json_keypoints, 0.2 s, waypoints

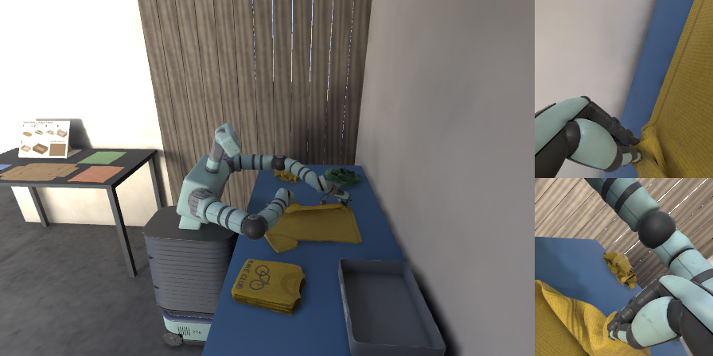R 476 21 72, 1 42 -91, 2 91 42, 0, tips 11 34 104, 17 35 103, 3 40 106. L 798 91 39, 27 42 -87, -96 14 -23, 0, tips 14 -32 105, 18 -42 106, 4 -40 104. Base. Camera 542 -1346 848, -10 90 -42, 99 10 -2
{"right": {"points": [475.0, -29.3, 181.4, 475.4, 11.8, 68.2, 475.9, 30.0, 76.6], "thumb": [11.0, 33.8, 104.4], "index": [17.1, 35.0, 102.8], "middle": [2.8, 40.4, 106.1]}, "left": {"points": [765.6, 40.2, 143.2, 787.9, 92.0, 36.9, 807.2, 89.3, 41.4], "thumb": [13.6, -31.6, 105.0], "index": [18.5, -42.5, 105.6], "middle": [4.1, -39.8, 104.5]}, "base": [0.0, 0.0, 0.000]}

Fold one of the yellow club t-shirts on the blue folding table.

{"right": {"points": [474.0, -50.8, 165.0, 474.7, -5.2, 53.6, 475.1, 12.6, 62.7], "thumb": [17.7, 69.8, 81.7], "index": [14.7, 16.2, 90.5], "middle": [5.2, 25.1, 96.6]}, "left": {"points": [765.0, 25.1, 137.5, 787.5, 81.1, 33.4, 806.8, 78.1, 37.9], "thumb": [18.0, -69.6, 82.4], "index": [14.0, -15.8, 89.7], "middle": [4.1, -28.6, 97.3]}, "base": [0.1, 0.0, 0.000]}
